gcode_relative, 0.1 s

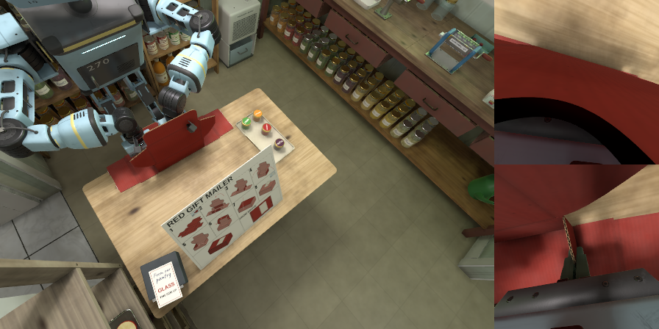R 542 -114 32, 35 -2 -93, -4 -100 0, 2. L 559 12 88, 8 -17 -98, -2 -99 17, 8. Base. Camera 1050 -153 950, -24 33 -91, 65 75 10

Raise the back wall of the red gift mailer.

T1 G91 G1 X0.0 Y0.0 Z0.0 A0.0 B0.0 C0.0 S0.0
T2 G91 G1 X-7.2 Y9.3 Z8.6 A0.2 B1.1 C5.9 S24.9
